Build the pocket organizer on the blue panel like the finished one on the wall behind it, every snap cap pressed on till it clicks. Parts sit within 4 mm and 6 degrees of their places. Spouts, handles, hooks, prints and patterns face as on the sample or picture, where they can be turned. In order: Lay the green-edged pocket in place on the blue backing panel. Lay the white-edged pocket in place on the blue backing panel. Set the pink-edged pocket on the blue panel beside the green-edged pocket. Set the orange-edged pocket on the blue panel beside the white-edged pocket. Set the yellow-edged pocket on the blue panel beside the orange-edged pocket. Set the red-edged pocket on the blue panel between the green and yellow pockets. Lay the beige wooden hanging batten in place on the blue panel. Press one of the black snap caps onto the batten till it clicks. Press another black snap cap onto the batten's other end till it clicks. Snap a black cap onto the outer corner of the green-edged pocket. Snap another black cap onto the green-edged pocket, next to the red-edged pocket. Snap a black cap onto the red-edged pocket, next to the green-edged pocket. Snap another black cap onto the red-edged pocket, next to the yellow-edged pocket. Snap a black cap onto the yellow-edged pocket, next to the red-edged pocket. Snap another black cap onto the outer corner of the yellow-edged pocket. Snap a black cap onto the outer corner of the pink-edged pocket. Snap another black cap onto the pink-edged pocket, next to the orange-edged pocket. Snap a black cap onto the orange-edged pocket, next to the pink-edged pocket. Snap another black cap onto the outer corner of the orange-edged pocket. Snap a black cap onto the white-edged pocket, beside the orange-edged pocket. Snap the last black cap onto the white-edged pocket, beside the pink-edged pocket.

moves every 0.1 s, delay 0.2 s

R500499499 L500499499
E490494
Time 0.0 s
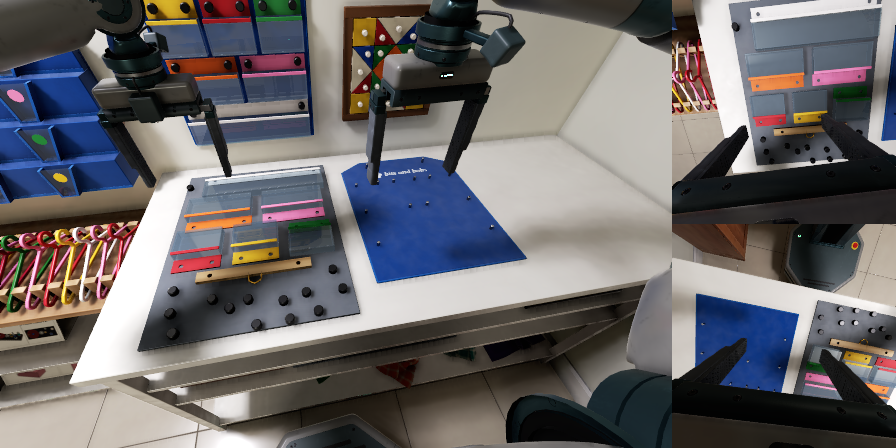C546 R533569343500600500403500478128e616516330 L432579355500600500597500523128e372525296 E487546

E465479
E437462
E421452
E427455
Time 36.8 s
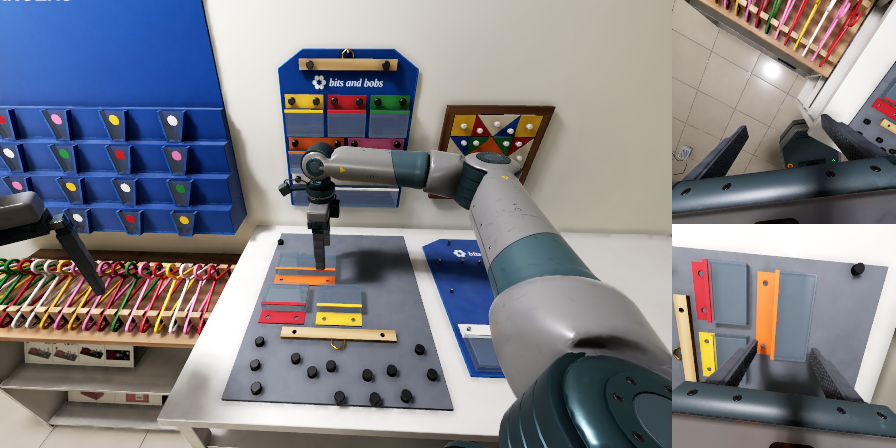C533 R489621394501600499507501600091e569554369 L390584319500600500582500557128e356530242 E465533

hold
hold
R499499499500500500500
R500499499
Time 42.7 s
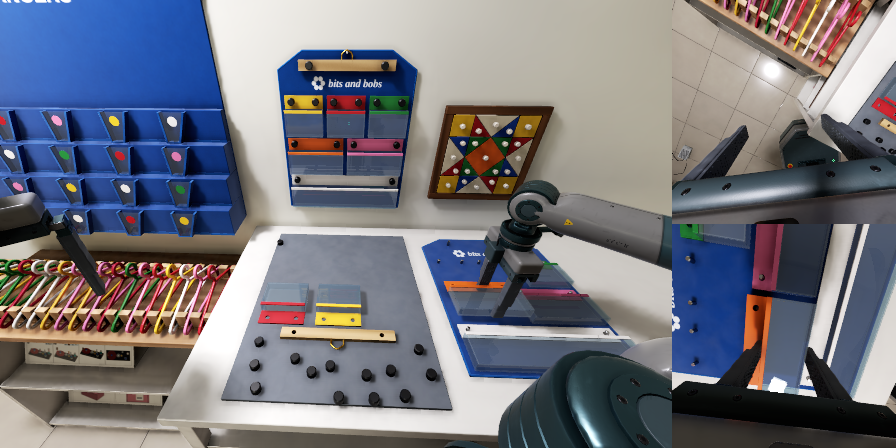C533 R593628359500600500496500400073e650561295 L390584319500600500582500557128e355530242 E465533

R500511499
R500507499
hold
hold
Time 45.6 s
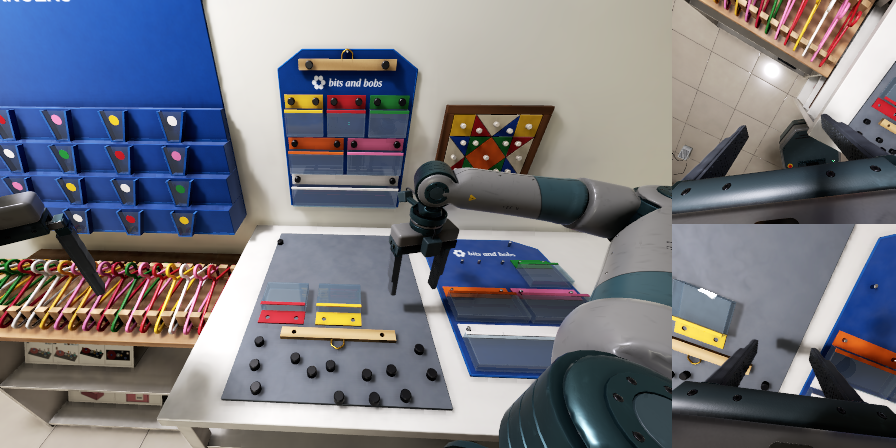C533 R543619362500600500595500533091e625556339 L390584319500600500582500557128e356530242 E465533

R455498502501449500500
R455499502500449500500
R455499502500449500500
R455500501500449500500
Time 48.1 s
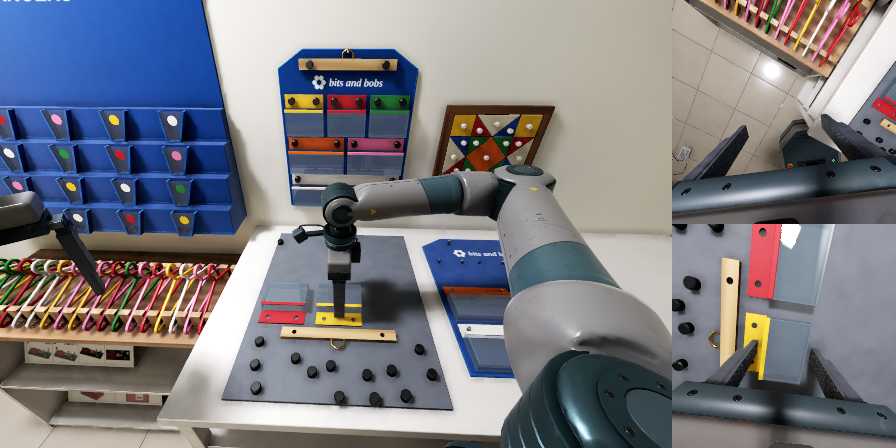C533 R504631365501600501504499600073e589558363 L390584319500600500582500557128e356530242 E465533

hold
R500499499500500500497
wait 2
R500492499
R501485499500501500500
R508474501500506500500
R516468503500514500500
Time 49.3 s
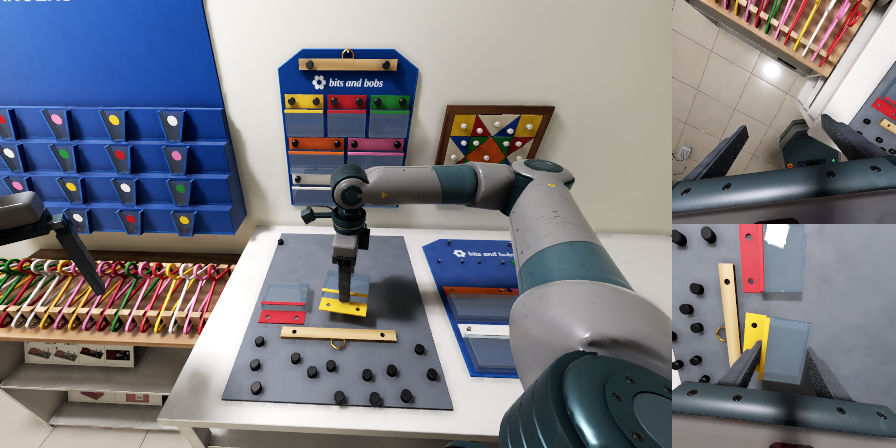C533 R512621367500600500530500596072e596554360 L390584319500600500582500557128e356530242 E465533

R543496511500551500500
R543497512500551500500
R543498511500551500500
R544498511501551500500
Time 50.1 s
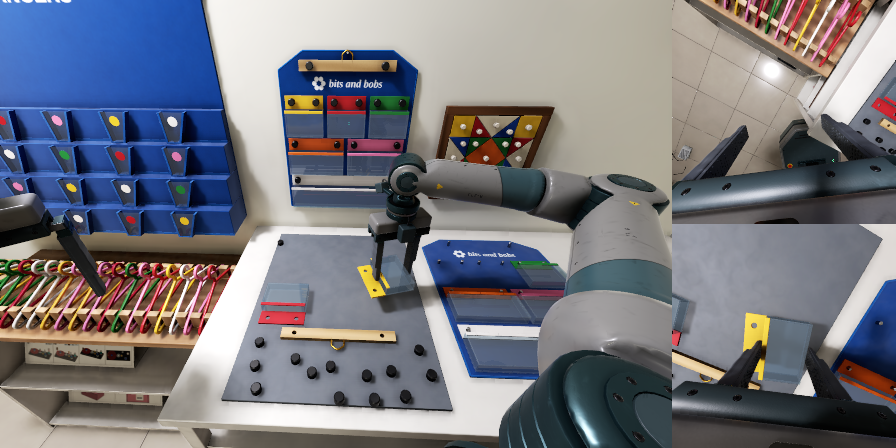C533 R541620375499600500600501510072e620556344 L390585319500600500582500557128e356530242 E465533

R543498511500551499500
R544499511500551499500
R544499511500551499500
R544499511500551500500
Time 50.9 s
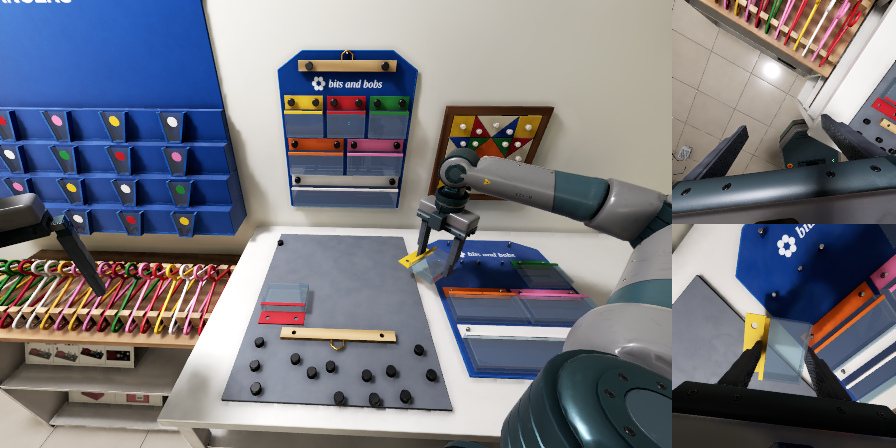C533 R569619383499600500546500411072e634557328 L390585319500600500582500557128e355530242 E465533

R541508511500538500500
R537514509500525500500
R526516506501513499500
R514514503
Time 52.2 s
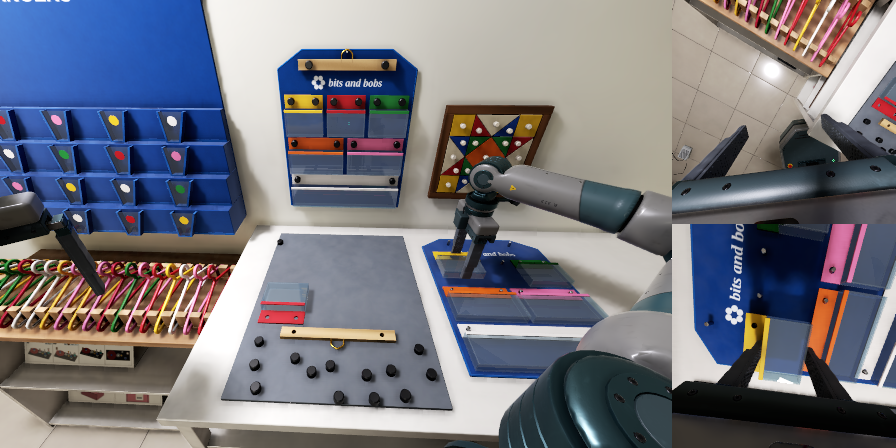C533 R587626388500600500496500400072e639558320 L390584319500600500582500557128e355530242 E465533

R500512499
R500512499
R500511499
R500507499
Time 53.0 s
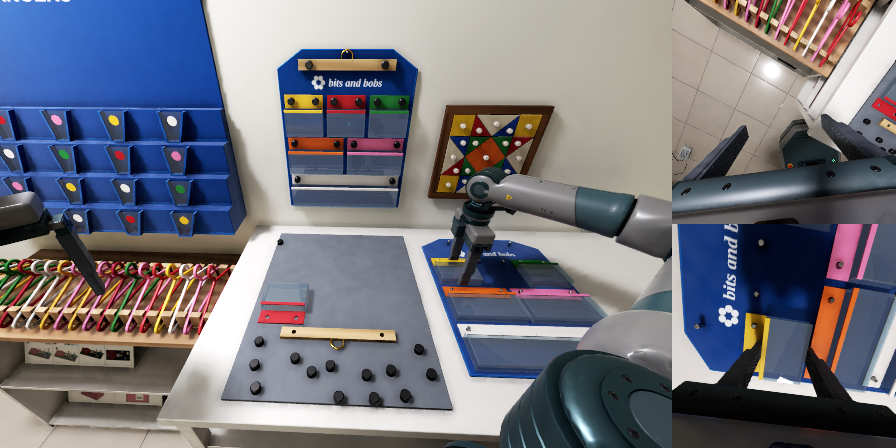C533 R587632388500600500496500400072e639558321 L390584319500600500582500557128e355530242 E465533

hold
hold
hold
R499495499
R499488499
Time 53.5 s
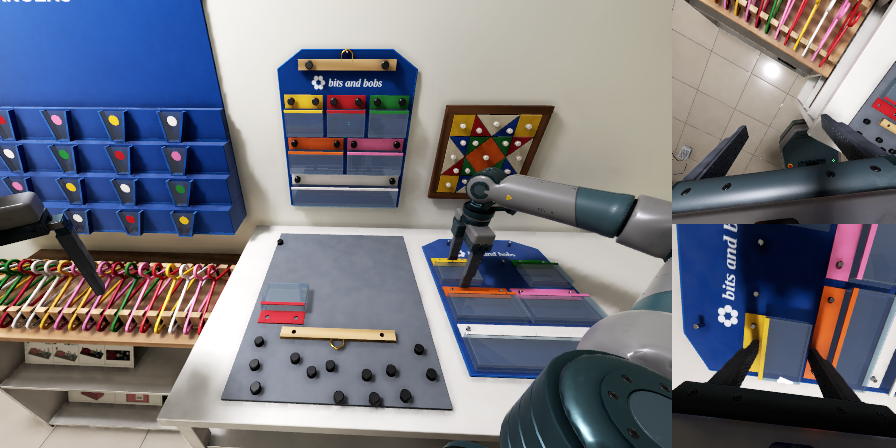C533 R587632388500600499496499400086e639558321 L390584319500600500582500557128e355530242 E465533

R494478498501498500500
R486469496501494500500
R473467493500484500505
R458473491500470500500
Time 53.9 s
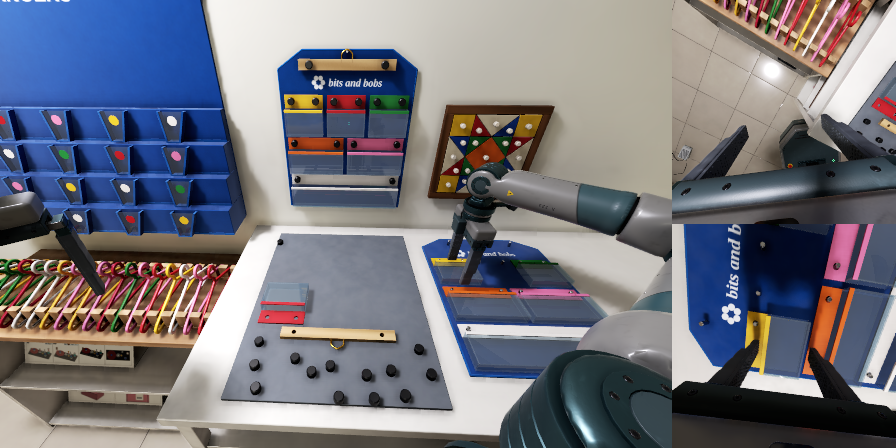C533 R585627388500600500498500400086e638558321 L390584319500600500582500557128e355530242 E465533

R447482489500458500500
R442490488500451500500
R440495487500448500500
R440498487499448500500
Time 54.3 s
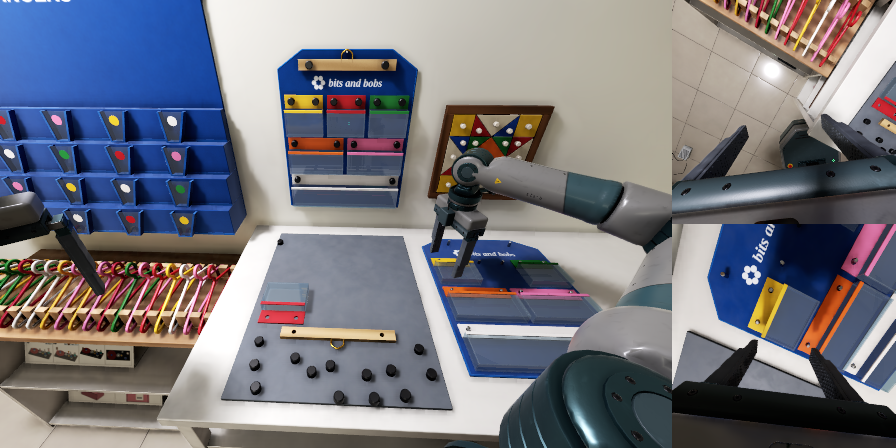C533 R570620385500600500539500408091e633557328 L390584319500600500582500557128e355530242 E465533

R440499487500448500500e468495536 Le501501503
R440499487500448500500
R440498487500448500500
R440498486500448500500
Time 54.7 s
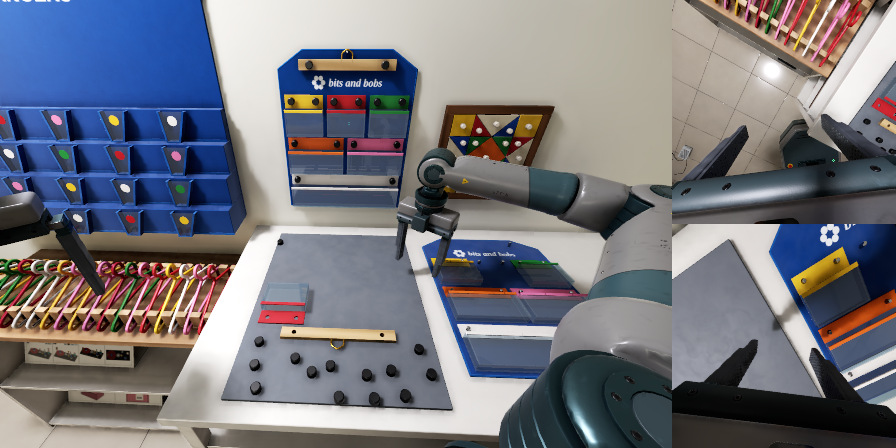C533 R550620382500600500584500446091e624556340 L390584319500600500582500557128e355531242 E465533

R440499486500448500500
R440499487500448501500
R440499487500448501500e451496532
R439499487500448501500e448496531
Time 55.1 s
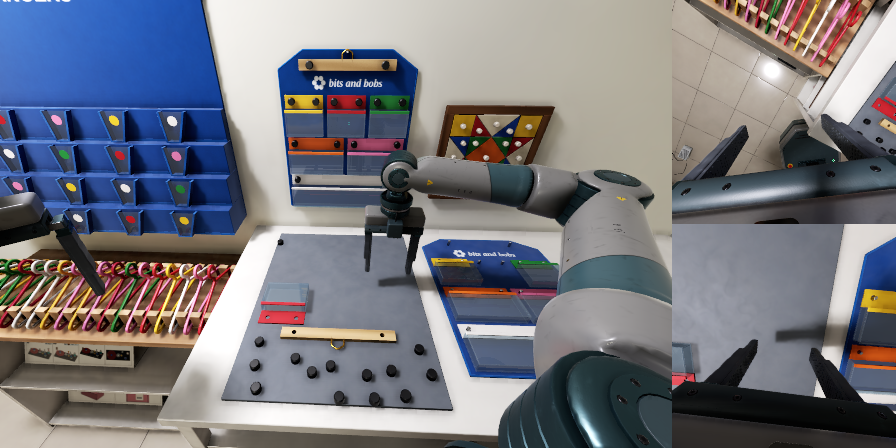C533 R530620378501600500600499504091e610555351 L390584319500600500582500557128e356531242 E465533

R440499487500448500500e447495529
R440499487500448500500e445497527
R440499487500448500500e445496524
R440498487500448501500 Le501499501
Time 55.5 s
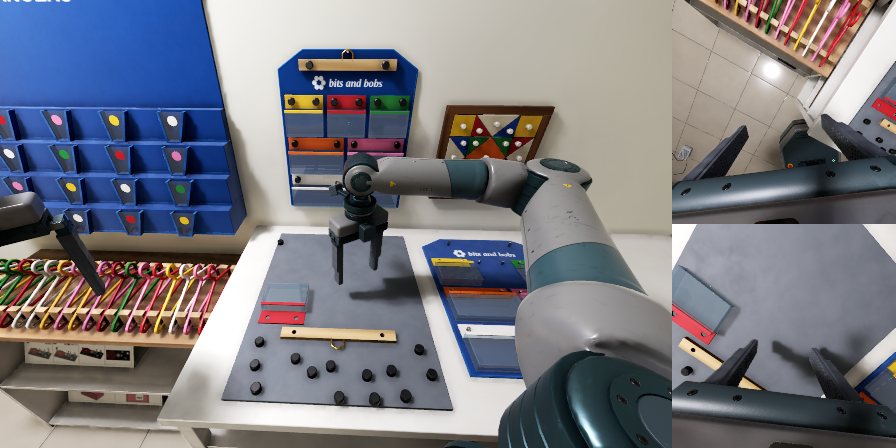C533 R510620374501600500580499560091e593553361 L390584319500600500582500557128e356531242 E465533

R440499487500448501500
R439499487500449501500
R441502487500457501500
R446503489500471500500
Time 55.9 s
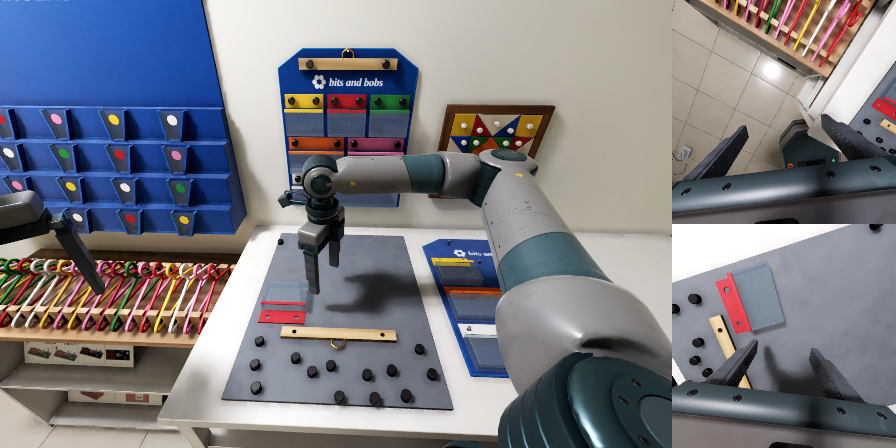C533 R490620370501600500532500595091e575552368 L390584319500600500582500557128e356530242 E465533

R458505491500484500500
R471507493
R484506495
hold
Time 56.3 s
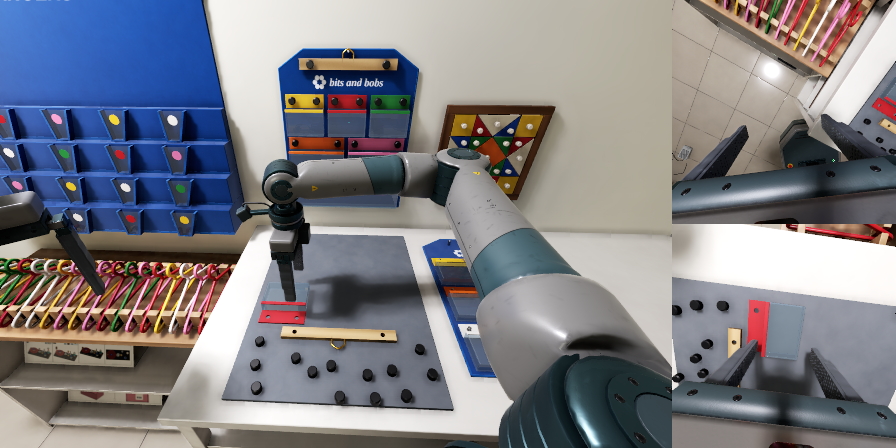C533 R475621367501600500506500600091e559553371 L390584319500600500582500557128e356530242 E465533

R498501499
hold
hold
hold
R498504498500500501500
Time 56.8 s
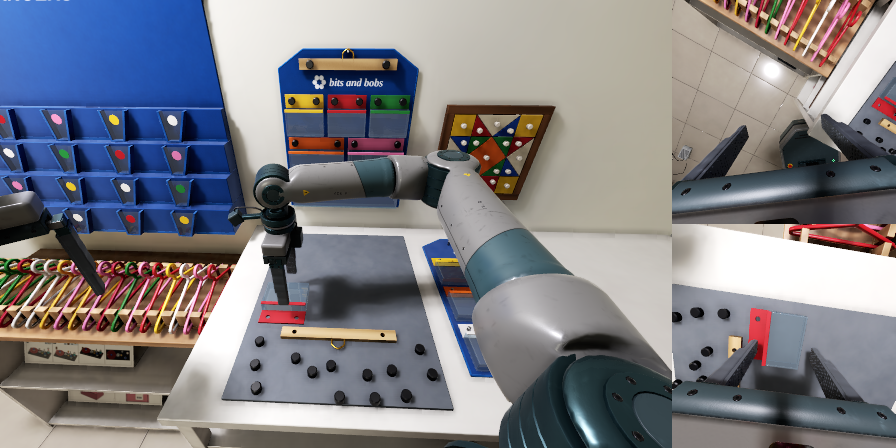C533 R473623367501600500505500600091e557553371 L390584319500600500582500557128e356530242 E465533

R495509497
R495516497
R496520498
R498520499
R500515499
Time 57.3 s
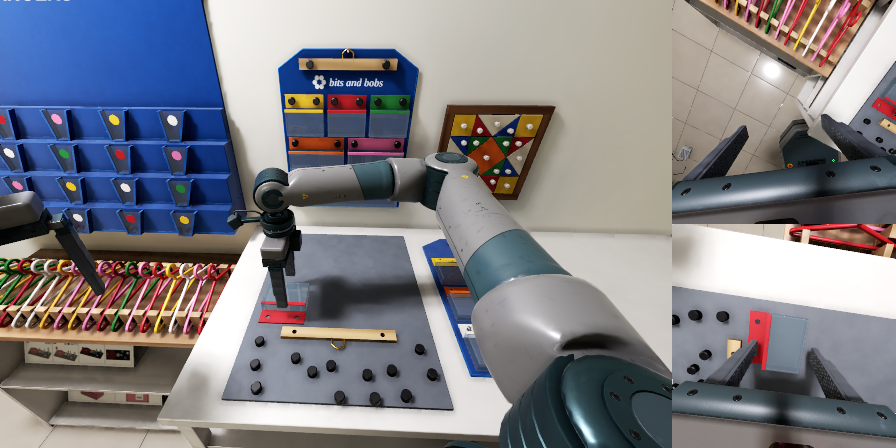C533 R471626367500600500505500600091e556556371 L390584319500600500582500557128e356530242 E465533

R500509499
hold
hold
R500499499500500500478
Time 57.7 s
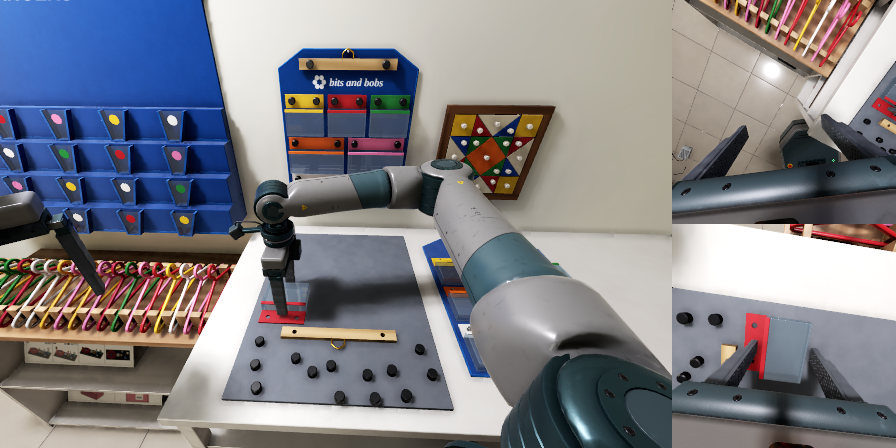C533 R471631367500600500505500600091e556558371 L390584319500600500582500557128e356530242 E465533

hold
hold
hold
hold
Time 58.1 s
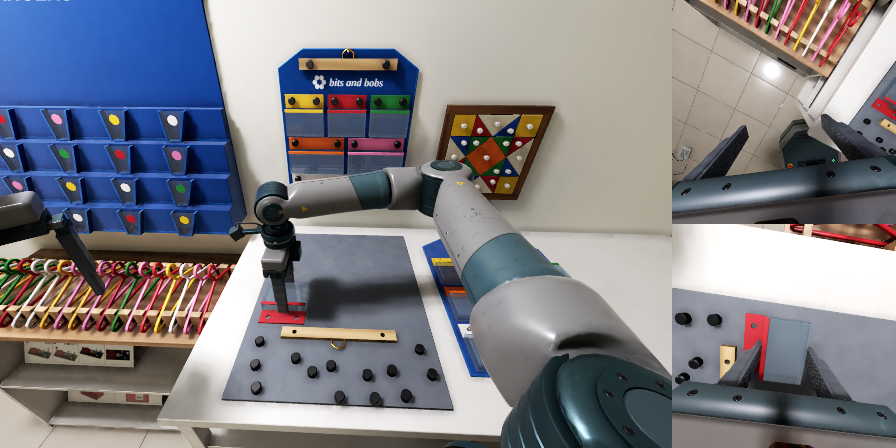C533 R471632367500600500505500600072e556558371 L390584319500600500582500557128e356530242 E465533

hold
R500492499
R502485499
R508474500501502500500
R519468502500505500500
R538470505500517500500
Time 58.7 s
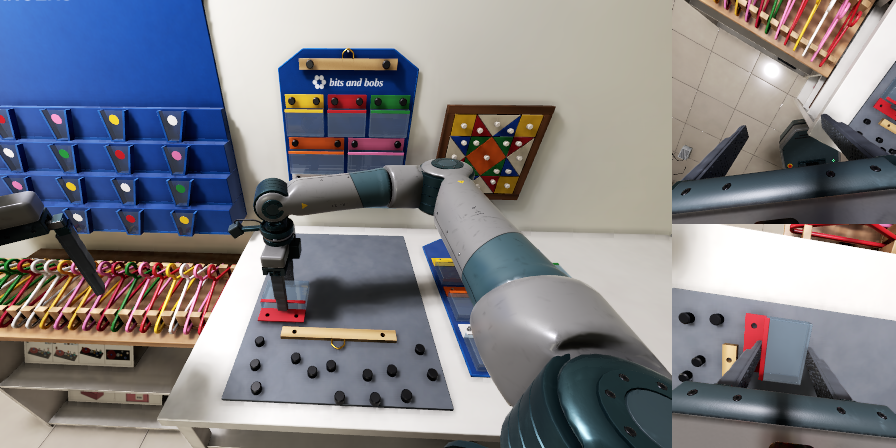C533 R472628367500600500506500600072e557557371 L390584319500600500582500557128e356530242 E465533

R555477507500530500500e554487491
R568486509500540500500
R573492509499546500500
R575497510499549500500
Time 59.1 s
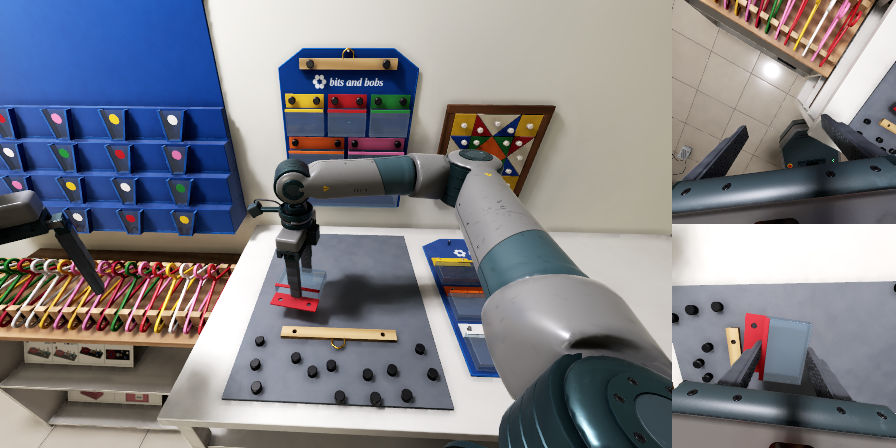C533 R487618369499600501533500594072e573551368 L390583319500600500582500557128e356529242 E465533

R575499510499550500500
R575499510500550499500e567502470
R575499509500550499500
R575499509500550499500
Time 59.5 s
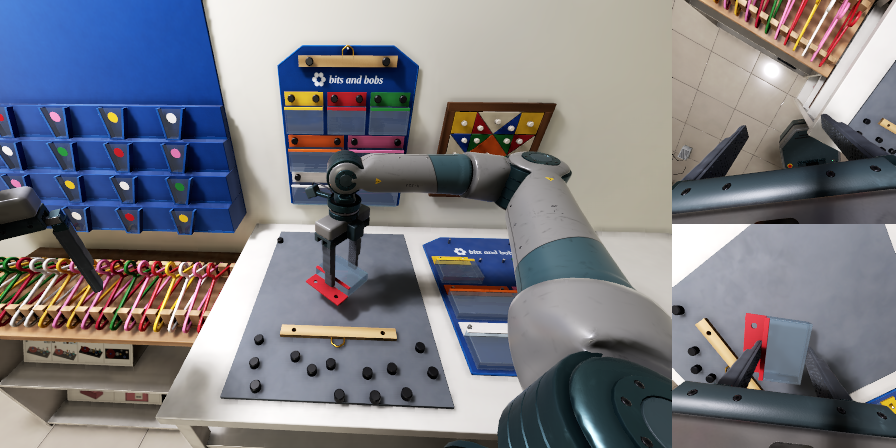C533 R512618373499600500579501561072e597552359 L390583319500600500582500557128e356529242 E465533

R575500509500550499500
R575499510500550500500
R575499510500550500500
R575499509500550500500
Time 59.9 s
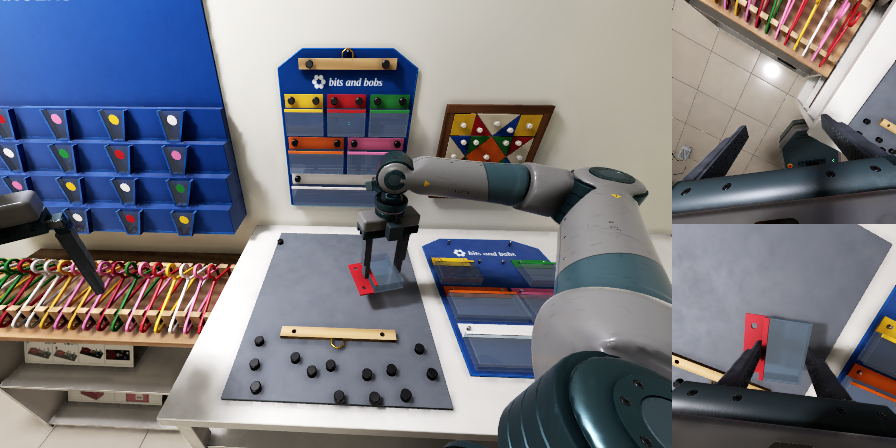C533 R537619376499600500600501508072e617555346 L390584319500600500582500557128e356530242 E465533

R575499509500550499500
R574499509500550499500
R575499510500550499500
R575499510500550500500
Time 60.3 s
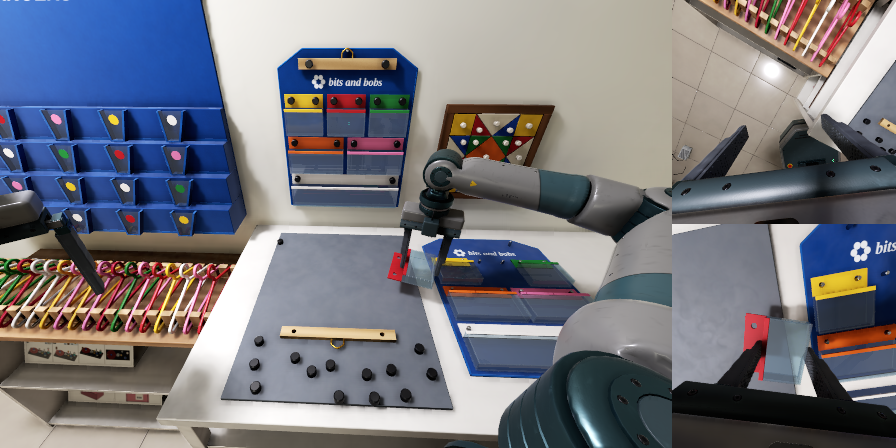C533 R562619379499600500587501452072e632557330 L390584319500600500582500557128e356530242 E465533

R575499510500550500500
R575499509500549499500e520504466 Le500501502
R575499509500549499500e517505470
R572501509500545499500e514505473
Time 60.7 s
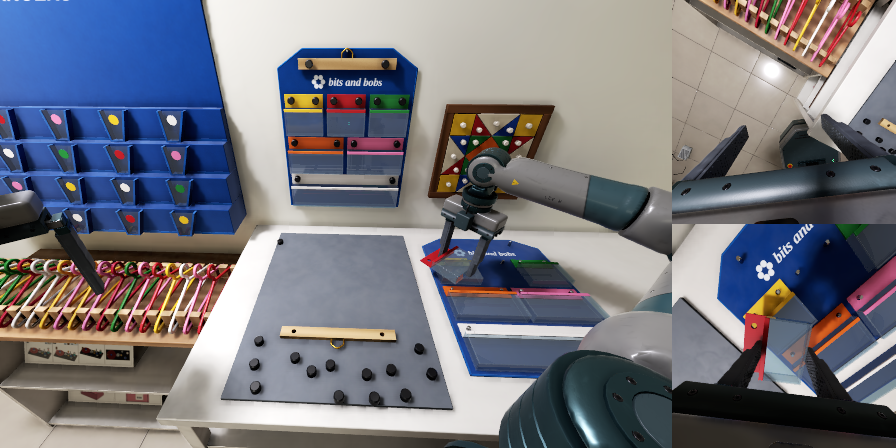C533 R587619383499600500546501411072e641558317 L390584319500600500582500557128e355530242 E465533

R568505509500539499500e510503480
R557510507500527499500e507502485
R545515505500515499500
R528516503
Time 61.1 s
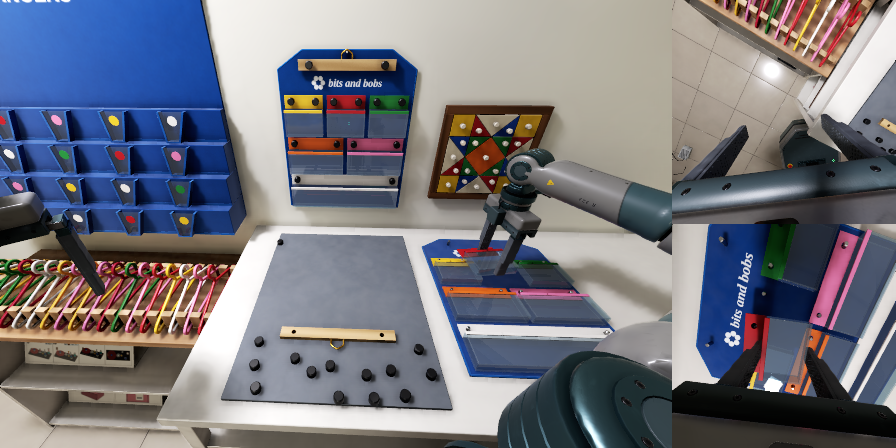C533 R610622386499600500501500400072e645560309 L390584319500600500582500557128e355531242 E465533

R514514501501502499500
R505508500501501500500
hold
hold
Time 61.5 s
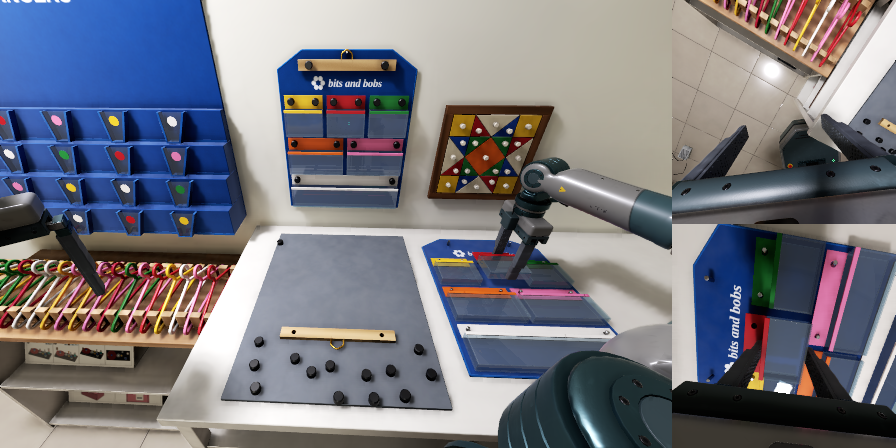C533 R617627387500600500496500400072e646560307 L389584319500600500582500557128e355531242 E465533

hold
R499502499
R499505498500500499500
R499509498
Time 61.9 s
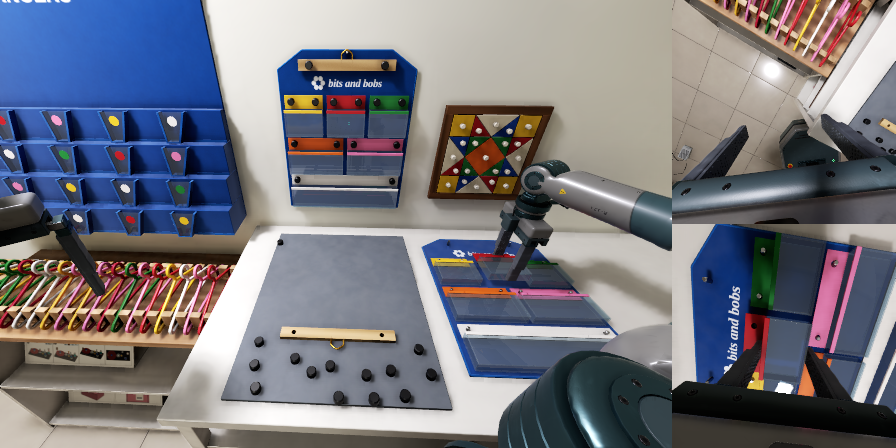C533 R617627387500600500495500400072e646560307 L389584319500600500582500557128e355531242 E465533

R499510498
R499510499
R499509499
R500506499
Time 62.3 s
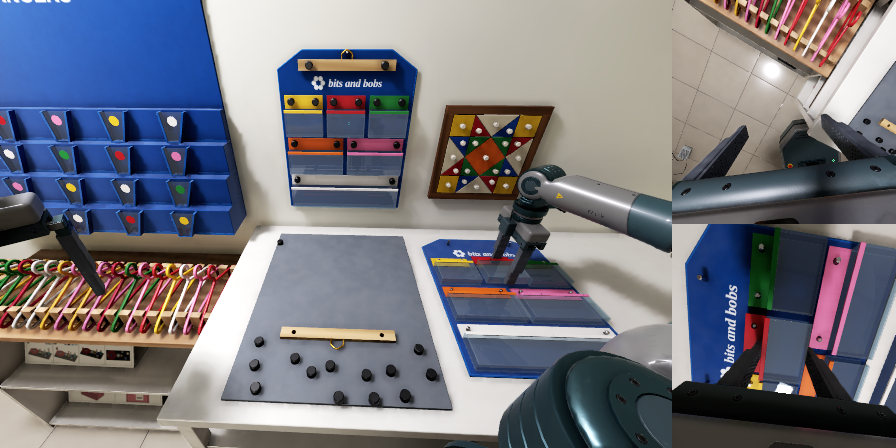C533 R617631387500600500495500400072e646560307 L390584319500600500582500557128e355531242 E465533

hold
hold
hold
R500500499501500500514
hold
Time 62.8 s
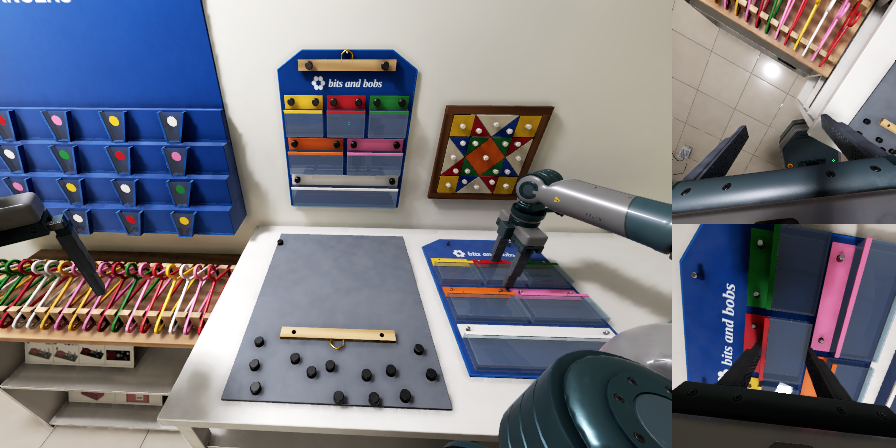C533 R617633387500600500496500400072e646560307 L390584319500600500582500557128e355531242 E465533

hold
R500498498500500500500
R500494498
R499489499
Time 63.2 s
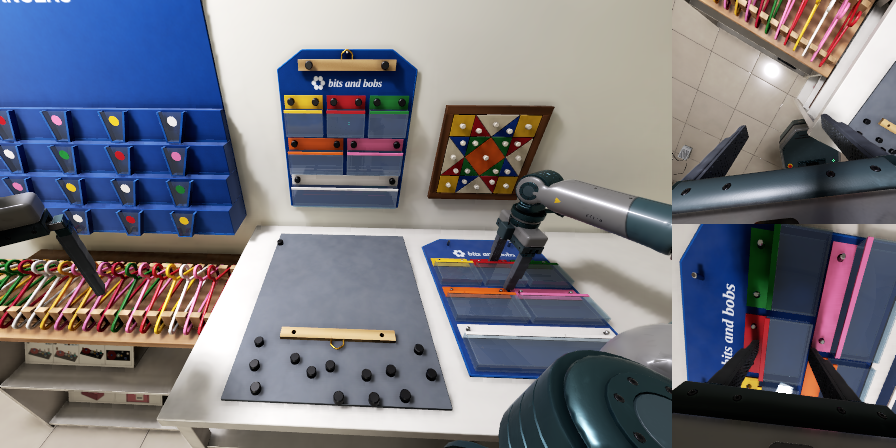C533 R617633387500600501495501400086e646560307 L390584319500600500582500557128e355531242 E465533

R495481497500499500500
R487473494500497500500
R475471489500488500460e499501502
R460475484500475500460e497503506
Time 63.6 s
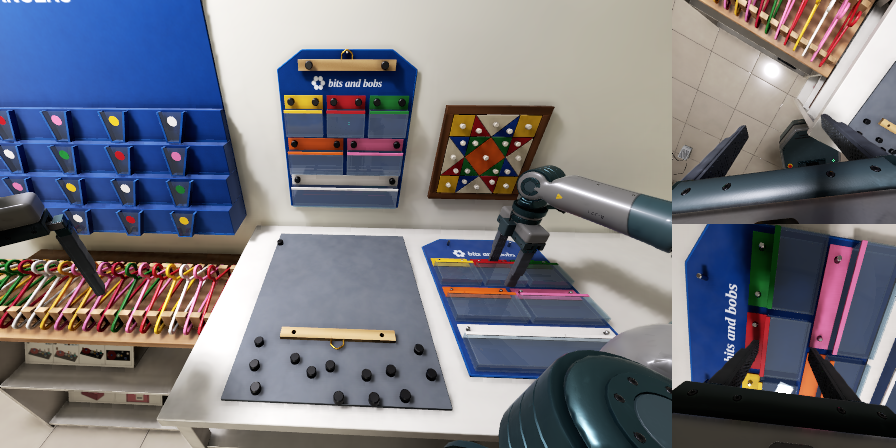C533 R615628386500600500497500400086e646559307 L389584319500600500582500557128e355531242 E465533

R449483480500463500464
R443490477500455500500
R441495476500452500500
R441498476499451500500
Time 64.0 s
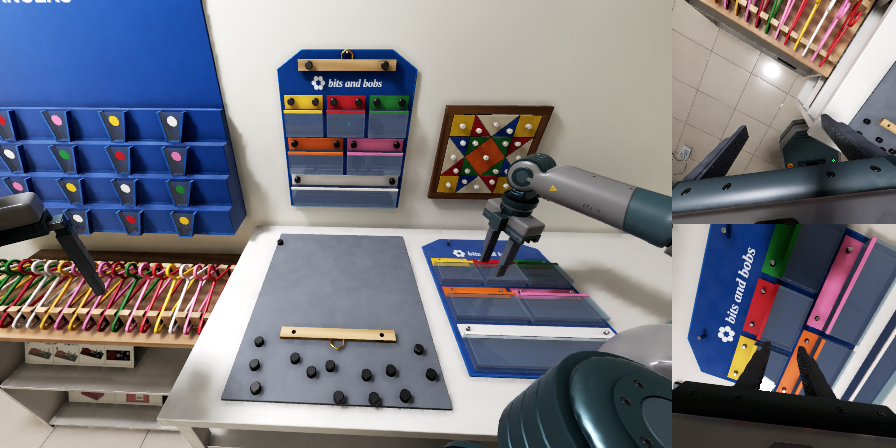C533 R600622381501600501532501405042e645560308 L390584319500600500582500557128e355531242 E465533

R440499476499451500500
R441499476499451500500
R440499475499451501500
R441499475499451501500
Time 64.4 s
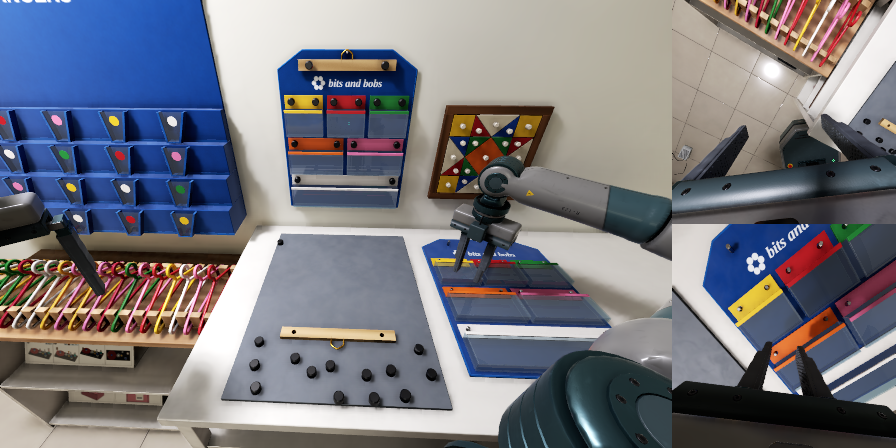C533 R580621374501600501578500437042e642558315 L390584319500600500582500557128e355531242 E465533

R441499475500451501500
R441499476500451500500
R440499476500451500500
R440499476499451500500
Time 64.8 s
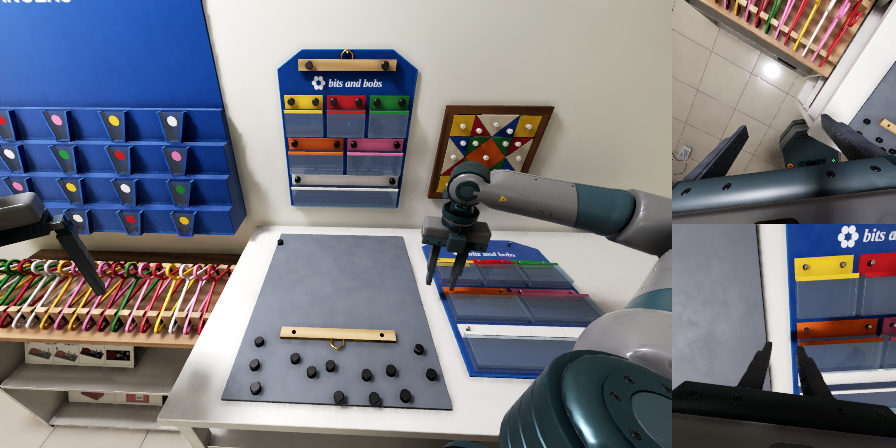C533 R561621366501600501599499490042e635557326 L390584319500600500582500557128e355530242 E465533

R441499476499450501500e462496543 Le500501500
R441499476499450501500
R441498476500451501500
R441499476500451500500
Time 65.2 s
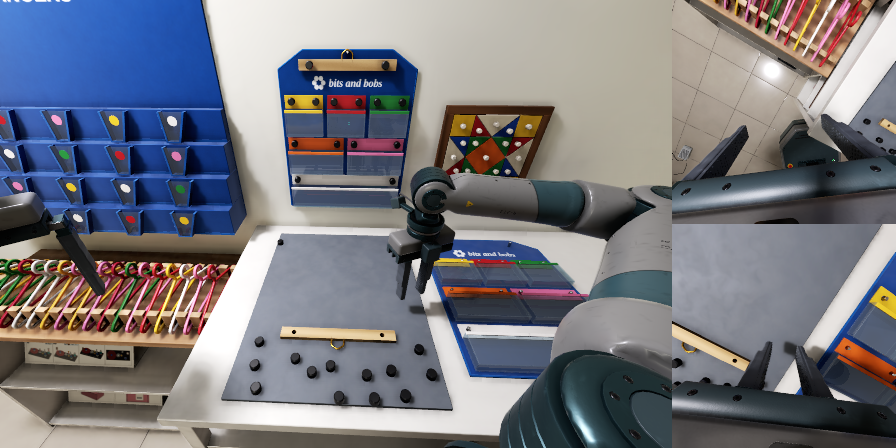C533 R541622359500600500589499546042e623556340 L390584319500600500582500557128e356530242 E465533

R441499475500451500500
R441499476500451500500e440494540
R441500475499453500500 Le500500500
R441500476499455500500
